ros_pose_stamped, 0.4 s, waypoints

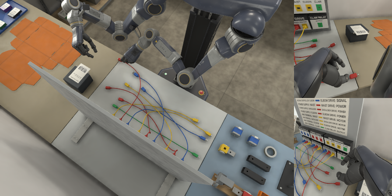R 415 -370 272, -1 62 -79, 96 23 17, 11, tips 15 28 124, 15 66 126, 7 44 74, -10 40 66, -21 39 60. L 258 -328 75, 3 -60 -80, -100 -4 0, 12, tips 14 -28 124, 15 -66 126, 6 -43 74, -10 -40 66, -22 -39 60. Base. Camera 739 180 1056, -31 -23 -92, -54 84 -3
right_pose: {position: {x: 0.4145, y: -0.3703, z: 0.2717}, orientation: {x: -0.563, y: -0.758, z: -0.260, w: 0.200}}
right_gripper: {position: 0.0115}
right_thumb: {thumb_x: 0.0149, thumb_y: 0.0284, thumb_z: 0.1243}
right_index: {index_x: 0.0148, index_y: 0.0659, index_z: 0.1257}
right_middle: {middle_x: 0.0066, middle_y: 0.0438, middle_z: 0.0741}
right_ring: {ring_x: -0.0097, ring_y: 0.0399, ring_z: 0.0658}
right_little: {little_x: -0.0214, little_y: 0.0387, little_z: 0.0598}
left_pose: {position: {x: 0.2576, y: -0.3281, z: 0.0752}, orientation: {x: 0.685, y: -0.657, z: 0.229, w: 0.218}}
left_gripper: {position: 0.0115}
left_thumb: {thumb_x: 0.0145, thumb_y: -0.0281, thumb_z: 0.1243}
left_index: {index_x: 0.0149, index_y: -0.0659, index_z: 0.1257}
left_middle: {middle_x: 0.0064, middle_y: -0.0434, middle_z: 0.0743}
left_ring: {ring_x: -0.0102, ring_y: -0.0400, ring_z: 0.0660}
left_little: {little_x: -0.0216, little_y: -0.0386, little_z: 0.0598}
base: {forward: 0.0000, left: 0.0000, turn_left: 0.000}

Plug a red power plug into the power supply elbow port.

right_pose: {position: {x: 0.4148, y: -0.3674, z: 0.2723}, orientation: {x: -0.563, y: -0.759, z: -0.258, w: 0.201}}
right_gripper: {position: 0.0111}
right_thumb: {thumb_x: 0.0151, thumb_y: 0.0283, thumb_z: 0.1243}
right_index: {index_x: 0.0150, index_y: 0.0654, index_z: 0.1252}
right_middle: {middle_x: 0.0062, middle_y: 0.0431, middle_z: 0.0737}
right_ring: {ring_x: -0.0098, ring_y: 0.0401, ring_z: 0.0654}
right_little: {little_x: -0.0212, little_y: 0.0387, little_z: 0.0598}
left_pose: {position: {x: 0.2556, y: -0.3552, z: 0.0152}, orientation: {x: 0.684, y: -0.657, z: 0.229, w: 0.219}}
left_thumb: {thumb_x: 0.0140, thumb_y: -0.0275, thumb_z: 0.1238}
left_index: {index_x: 0.0147, index_y: -0.0662, index_z: 0.1256}
left_middle: {middle_x: 0.0064, middle_y: -0.0431, middle_z: 0.0741}
left_ring: {ring_x: -0.0103, ring_y: -0.0399, ring_z: 0.0660}
left_little: {little_x: -0.0211, little_y: -0.0386, little_z: 0.0593}
